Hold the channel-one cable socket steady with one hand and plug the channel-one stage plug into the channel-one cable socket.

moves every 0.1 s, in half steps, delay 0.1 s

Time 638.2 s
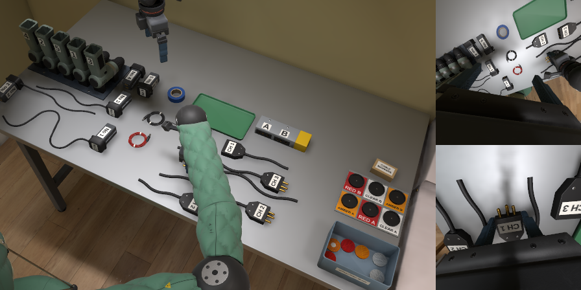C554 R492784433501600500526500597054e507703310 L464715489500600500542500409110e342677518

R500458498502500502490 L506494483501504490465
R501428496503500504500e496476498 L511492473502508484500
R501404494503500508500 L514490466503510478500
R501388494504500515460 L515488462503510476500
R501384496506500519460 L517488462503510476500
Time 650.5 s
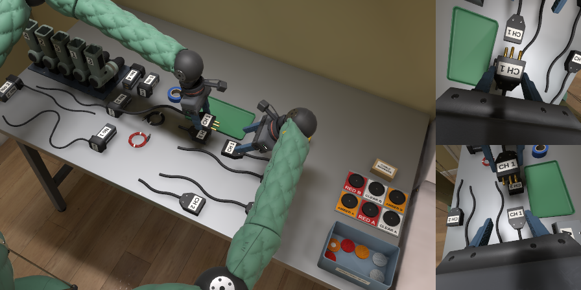C554 R528761441433570525536500593069e508725312 L500760457521597491463500407054e374679511

R513542512490502470500 L505530495e527522495
R509530505493502479500 L501512496
R506512501
R502500498499500496500
hold
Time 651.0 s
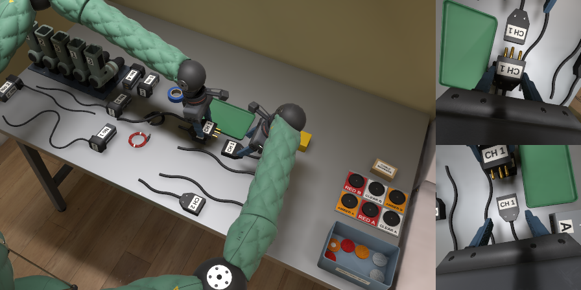C554 R531772444450585520538500593069e507721316 L501768457520598492463500407054e377682510

hold
R498498498
hold
R496498498 L498494498
R496498499
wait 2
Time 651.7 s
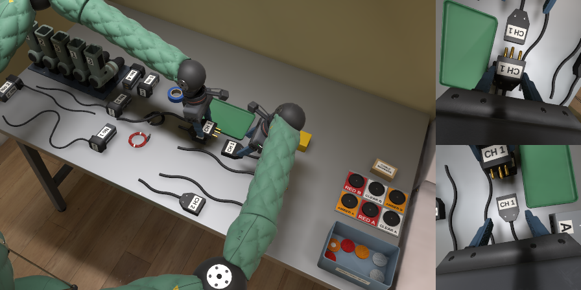C554 R531772444451585520537500593069e507721316 L501768457520598492463500407054e377682510

hold
R490512501 L500506498
R481530504 L501518496
R475542507502502500500 L502532496
R473542509 L505538495500500502500
R477534505 L505534495e529524494
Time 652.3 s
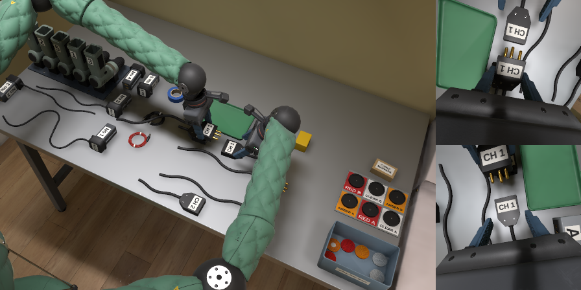C554 R528778445451585520538500593069e507724316 L501772456520598492463500407054e378684510

R481522504 L503526494e525518493
R490508501 L501510496
hold
hold
R499498496500500500460
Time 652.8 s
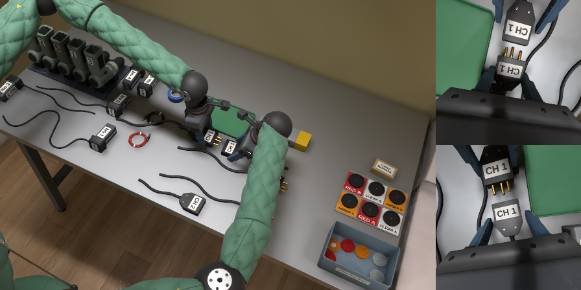C554 R525783447451585521538500592069e507727316 L502778456519598492463500407054e381686510

R498498498500500500460
R500498498500500500460
R500496498500500500460
R498496498500500500490
R498490498503500504490
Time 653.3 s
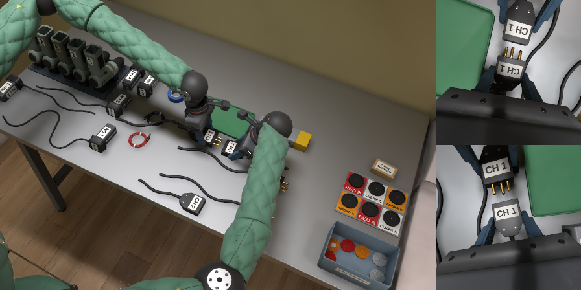C554 R525784447451585520538500592054e507727316 L502778456519598492463500407054e381687510

R499484496505500511490
R501480496506500513500
R501480496506500513500
hold
hold
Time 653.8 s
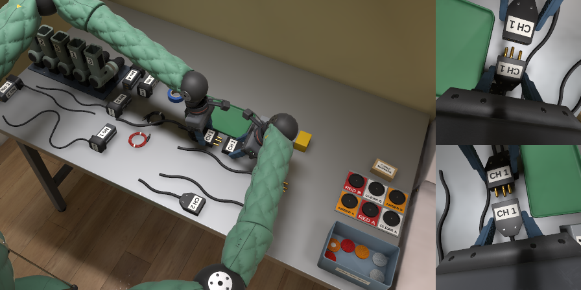C554 R525781446444580524538499592054e507730316 L502778456519598492463500407054e381686510

hold
hold
R498494498
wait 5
R500496498
hold
hold
hold
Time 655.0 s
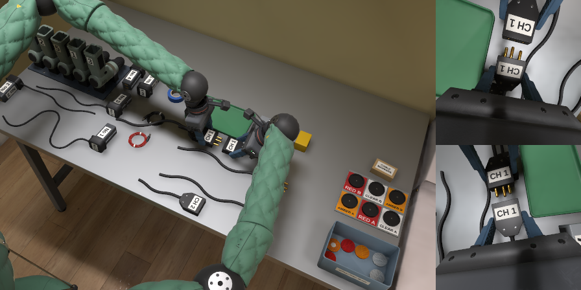C554 R525780446443579524538499592054e507730316 L502778456519598492463500407054e381686510

L505496495500500498500
L511496493
L515498492
L515498492
R498496498 L513498490
R496494498 L513498490
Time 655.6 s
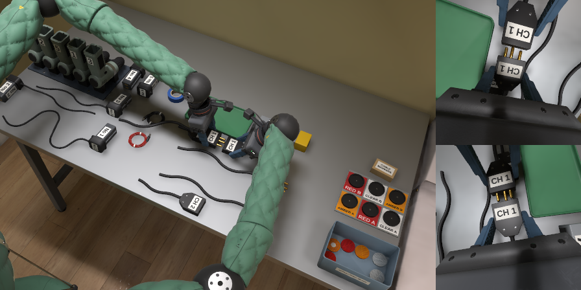C554 R525780446443579524538499592054e507730316 L505778455520598492463500407054e383687509

R494494499 L515498492
R492494501 L515498492
R488494502 L515498492
R486494502 L515498492500500498500
R483494504 L517498490
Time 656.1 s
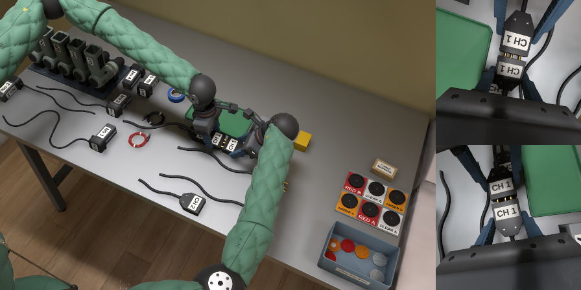C554 R525780446444580524539500592054e507729316 L508779453519598492463500407054e386687507

R479494505 L520500488
R475494507 L520498488e532508484
R473494509 L520498488
R473494509 L517498490
L515498492
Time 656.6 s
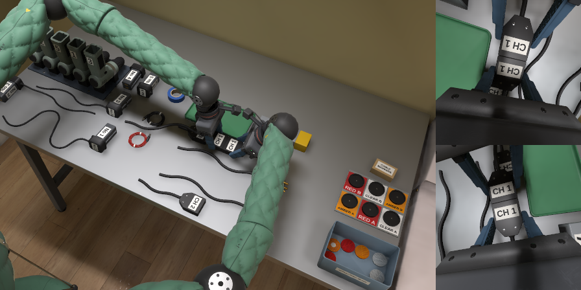C554 R525780446445580524539499592054e507729315 L510779453518598493462500407054e389687506

R479496507 L511496493
R485496504e493516525 L504496497
R492498499e494516528 L498496498
R501498496501498506500e492516527 L496496499
Re493518525 L496496499
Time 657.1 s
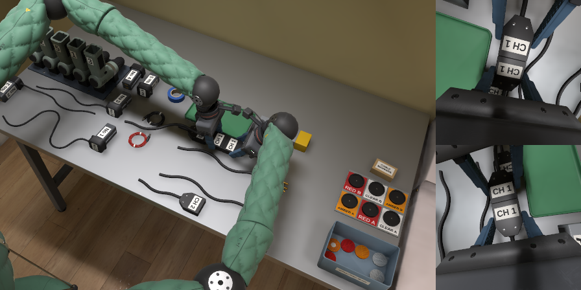C554 R525780446445580524538499592054e507728316 L510779453519598493463500407054e389686506

hold
R503496494
L496492498
hold
R501496496 L498494498
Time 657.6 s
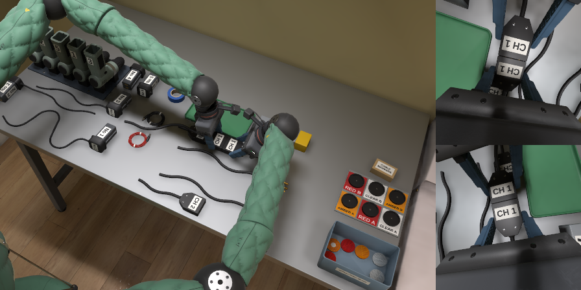C554 R525780446443579524538500592054e507729316 L510779453520598493463500407054e388687506

L500494498500502498515
R498496498
L498494498
hold
L498496498
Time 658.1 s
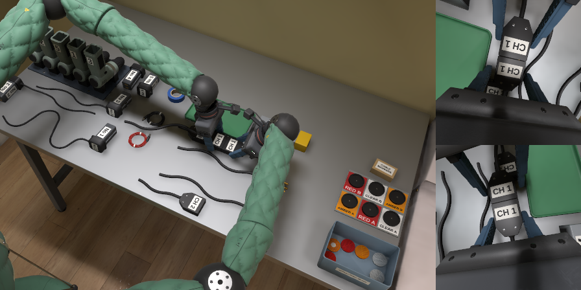C554 R525780446443579523538500593054e507729316 L510779453520598492462501407069e388687506

R501498496 L496484498
R502502496 L494468499
R505504495500500500500 L490442501
R502504496 L488424502e492480497
R505506495 L488408502e488472496
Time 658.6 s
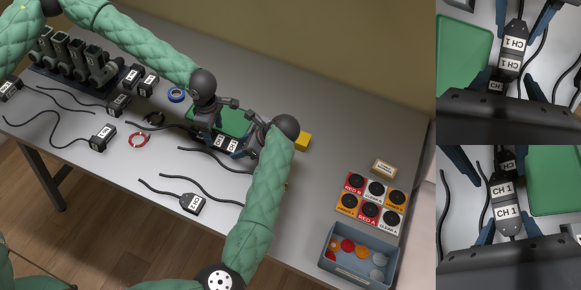C554 R526781446443579523538500593054e507730316 L509771453520598492462501407069e385685507

R502504496 L488404502e491472495
R502500496500500500500 L490420501e495480495
R500500498500500498514 L494444499
L496468498
R501498496500500500500
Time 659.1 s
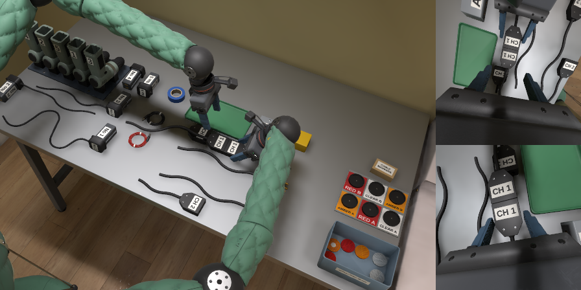C554 R527783446444579523538500593068e506730316 L506752454520598492462501407069e380677507

hold
R499494496
R505486495
R513472492
R524452489
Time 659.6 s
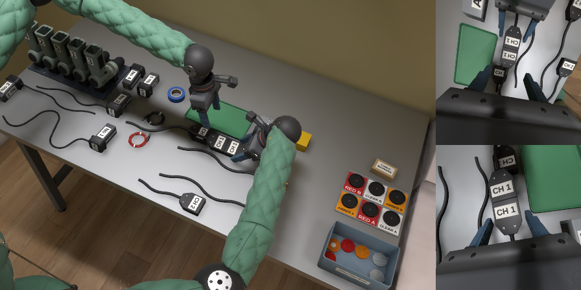C554 R528782445443579523538500593068e507730316 L506752454520598492462501407069e379676507

R528434485
R530420484
R526416483
R520426488
R515446492
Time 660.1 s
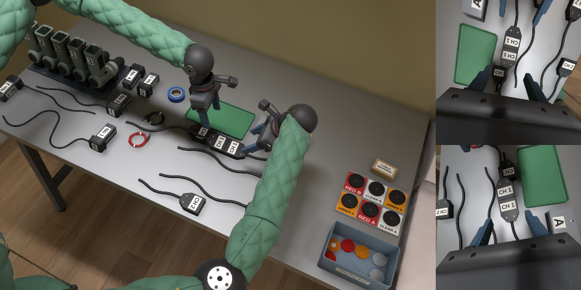C554 R535764442443579523538500593068e507722316 L506752454520598492462501407069e379676507

R507470495e492492527
Re493500523
hold
hold
hold
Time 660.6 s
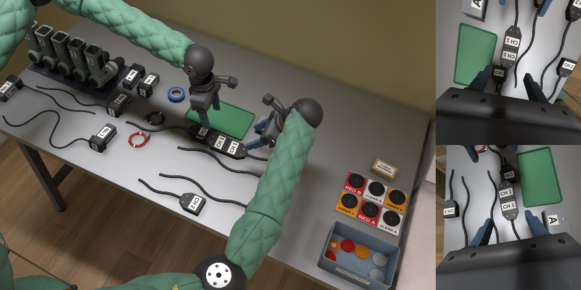C554 R536759442443579523538500593068e506718317 L506752454520598492462501407069e380676507

L498496498
hold
hold
hold
hold
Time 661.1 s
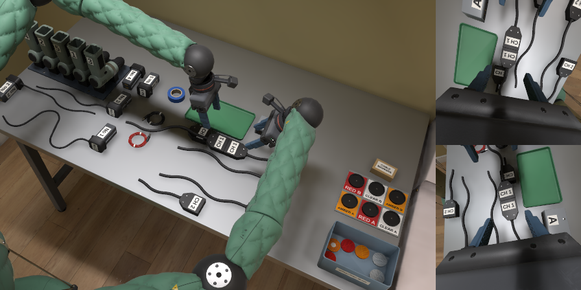C554 R536759442443579523538500593068e506718317 L506752454520598492462501407069e379676507

hold
hold
hold
hold
hold
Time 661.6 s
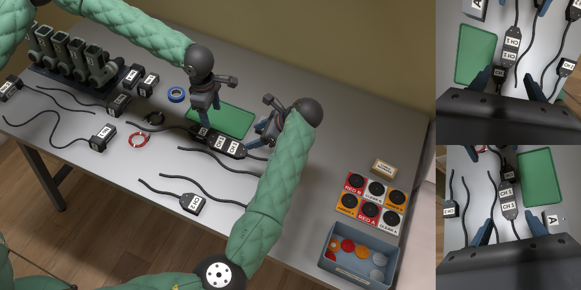C554 R536759442443579523538500593068e506718317 L506752454520598492462501407069e379676507

done
